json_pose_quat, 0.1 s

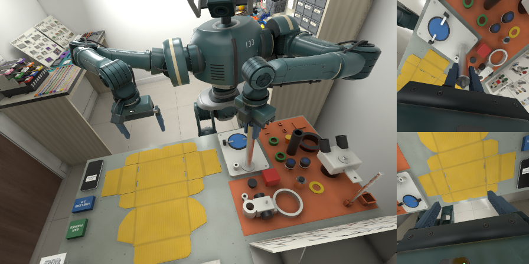R 320 -358 246, 0 0 -100, 0 -100 0, 110. L 395 -19 215, 0 0 -100, 90 44 0, 24. Base. Camera 775 -187 667, -69 0 -73, 15 98 -14
{"right": {"position": [0.320, -0.358, 0.246], "rotation": [0.000, -1.000, 0.000, 0.000], "gripper": 0.110}, "left": {"position": [0.395, -0.019, 0.215], "rotation": [0.001, -0.529, -0.848, 0.000], "gripper": 0.024}, "base": [0.000, 0.000, 0.000]}

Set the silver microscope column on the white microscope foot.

{"left": {"position": [0.396, -0.019, 0.214], "rotation": [0.003, -0.529, -0.848, -0.006], "gripper": 0.039}}
